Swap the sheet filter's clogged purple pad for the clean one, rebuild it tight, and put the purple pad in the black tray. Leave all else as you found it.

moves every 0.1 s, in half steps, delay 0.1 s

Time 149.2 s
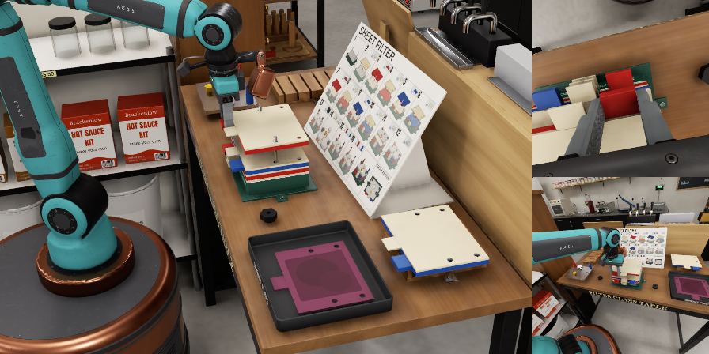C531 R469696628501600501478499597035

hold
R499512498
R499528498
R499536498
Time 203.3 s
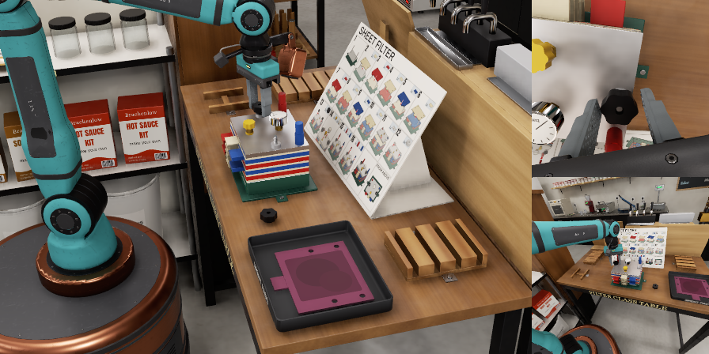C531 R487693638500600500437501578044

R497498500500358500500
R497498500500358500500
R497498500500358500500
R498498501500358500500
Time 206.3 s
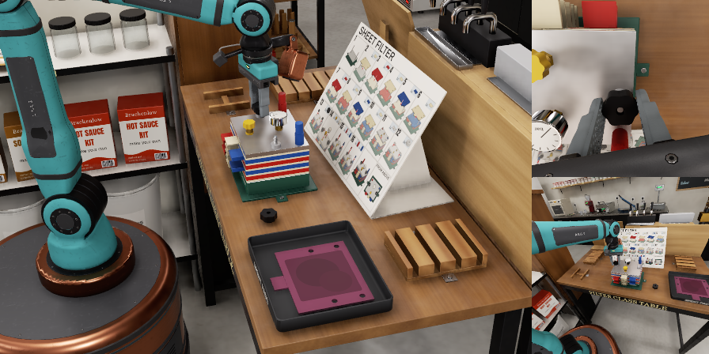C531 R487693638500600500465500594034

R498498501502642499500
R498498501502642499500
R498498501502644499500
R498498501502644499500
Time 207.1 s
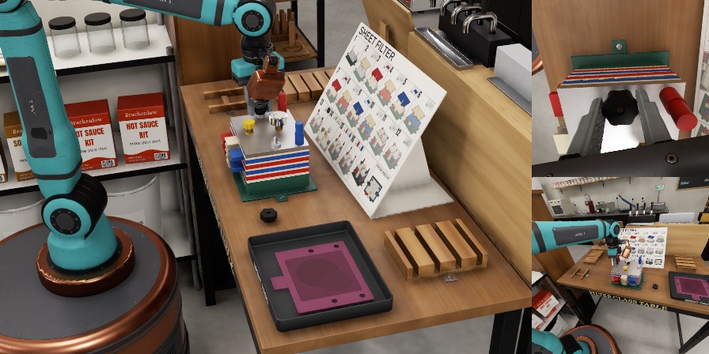C531 R487693638500600500596500529034

R498498501502642499500
R498498501502644499500
R498498501500644500500
R498498501500644500500
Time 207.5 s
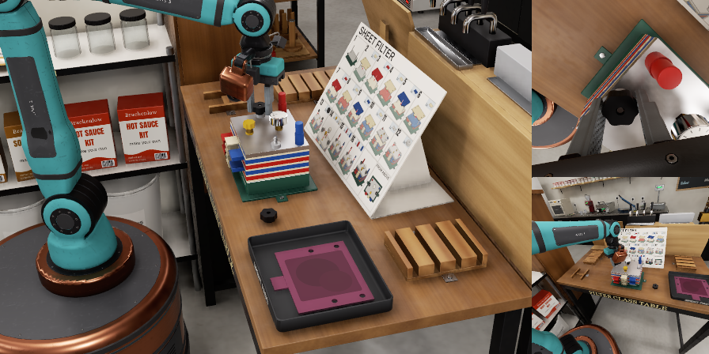C531 R487693638500600500587500451034

R498498501500642500500
R498498501500622500511
R498498501500580500500
hold
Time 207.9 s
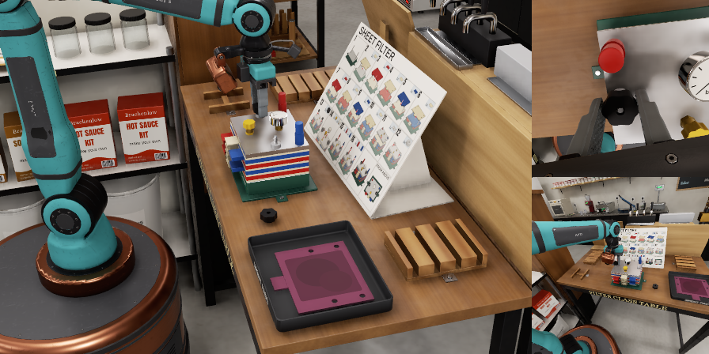C531 R487693638500600500526500403040

hold
R497498500500482500500
R498498501500436500500
R498498501499396498500
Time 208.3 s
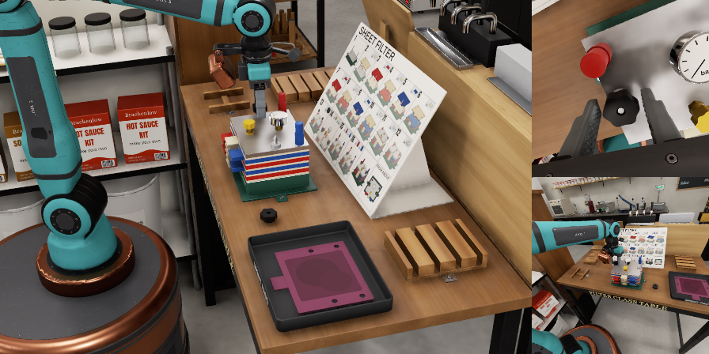C531 R487693638500600500511500401045

R498498501499370498500
R497496500499360498500
R497496500500358500500
R497498500500358500500
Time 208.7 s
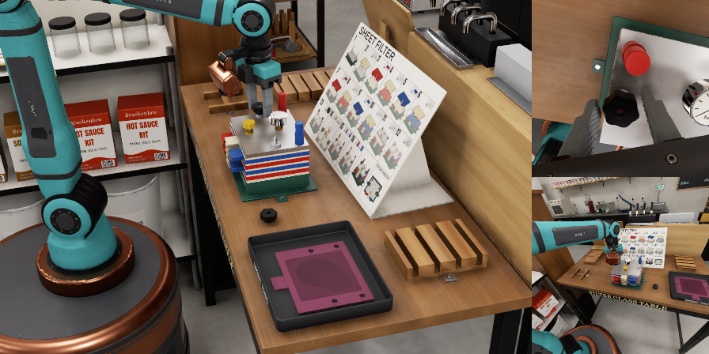C531 R488693638500600500569500428045

R497498500500358500500
R498498501499358498500
R498498501499356498500
R498498501499356498500
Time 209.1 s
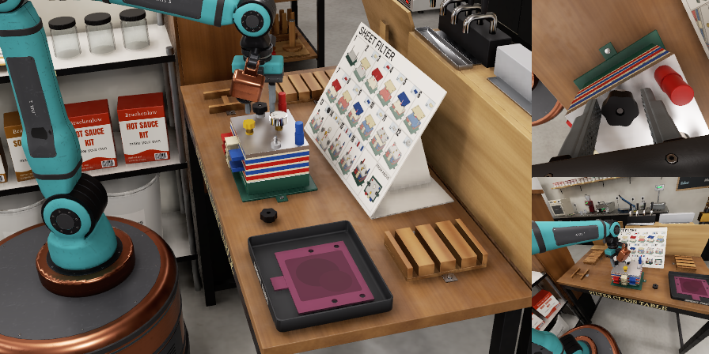C531 R488693638500600500600500500045

R497498500500358500500
R497496500500358500500
R497496500500358500500
R497498500500358500500
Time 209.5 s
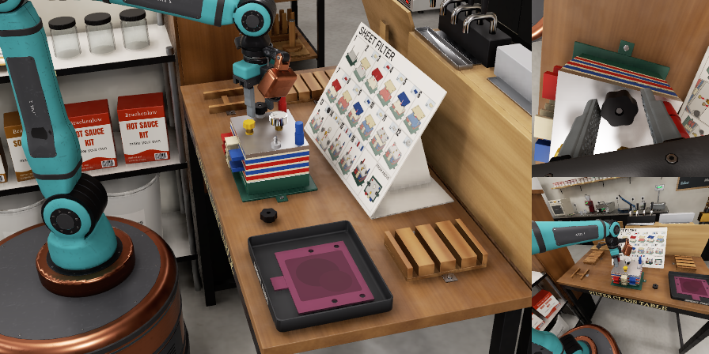C531 R488693638500600500568500573045

R497498500502358499500
R497498500502356499500
R497498500502356499500
R498498501499356498500
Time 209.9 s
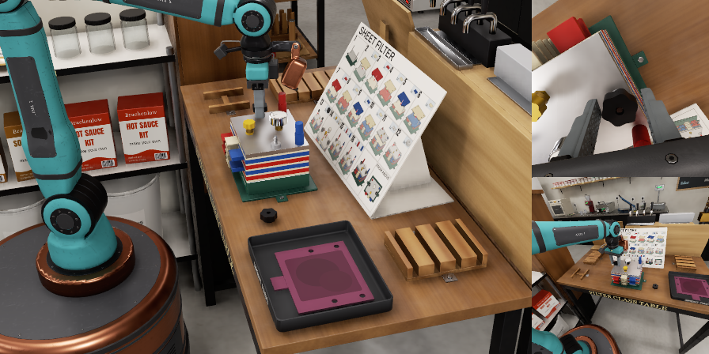C531 R487693638500600500493500600045

R498498501499358498500
R498496501500358500500
R497496500500358500500
R497498500500358500500
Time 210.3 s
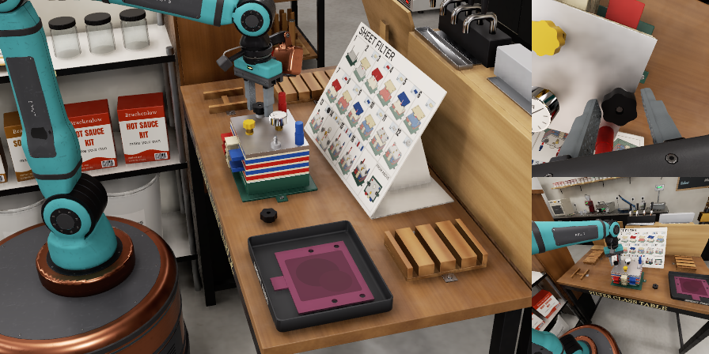C531 R487693638500600500422500563045

R497498500500358500500
R497498500500358500500
R498498501500358500500
R498498501500356500500
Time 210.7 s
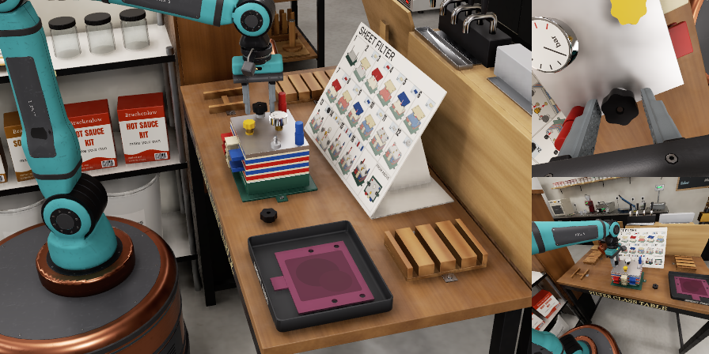C531 R487693638500600500401500487045

R498498501500356500500
R497498500500360500460
R497498500500394500460
R498498501500438500466
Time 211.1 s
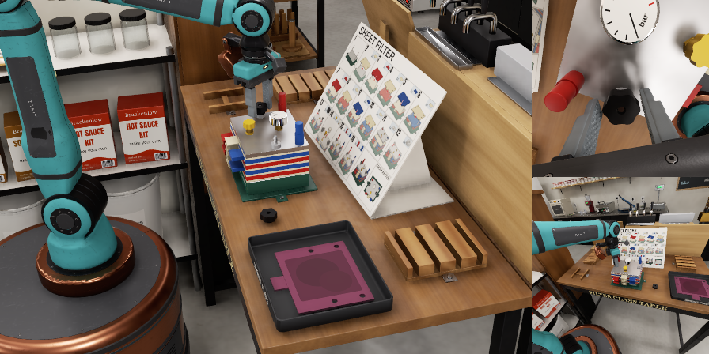C531 R487693638500600500442500419034

hold
hold
hold
hold
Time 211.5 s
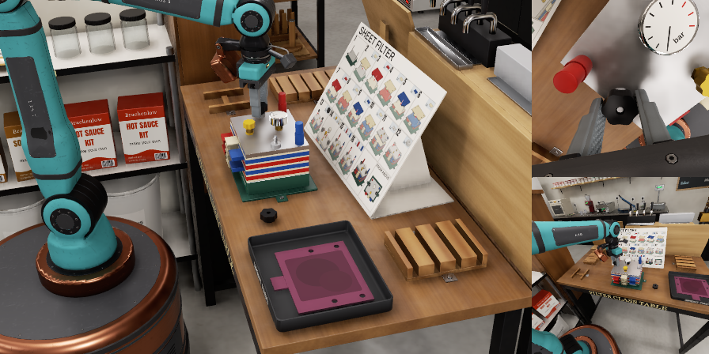C531 R487693638500600500466500406033

hold
hold
R498498501500546500500
R498498501500592500500
R498498501500628500500
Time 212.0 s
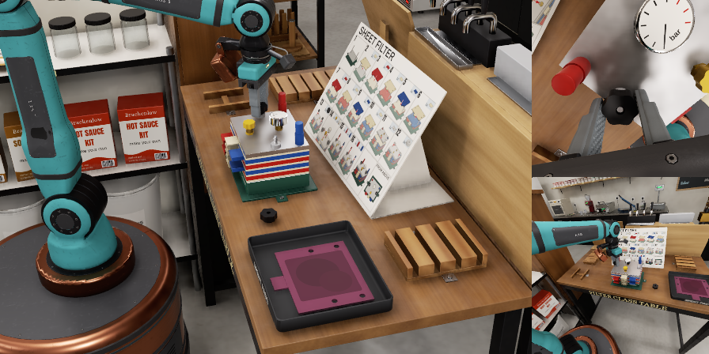C531 R487693638500600500455500411033

R498498501500640500500
R498498501500644500500
R498498501500644500500
R498498501500644500500
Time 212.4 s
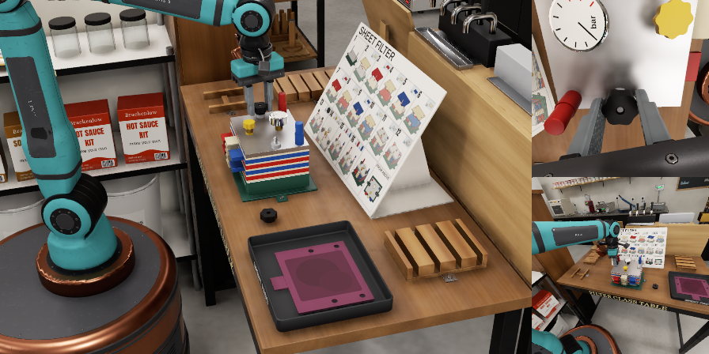C531 R487693638500600500405500469033

R498498501500644500500
R498498501500644500500
R498498501500644500500
R498498501500642500500
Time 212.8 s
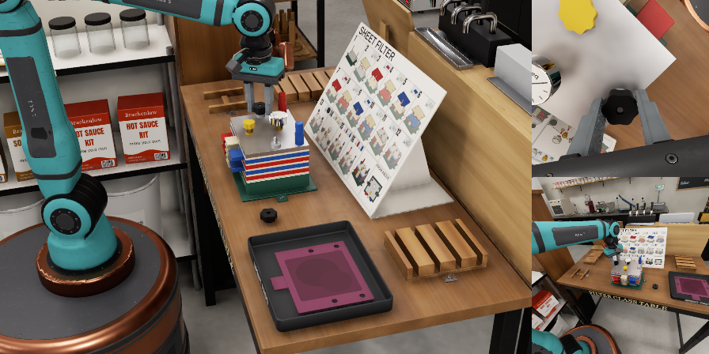C531 R487693638500600500412500548033

R498498501502642499500
R498498501502642499500
R498498501502644499500
R497498503502644499500
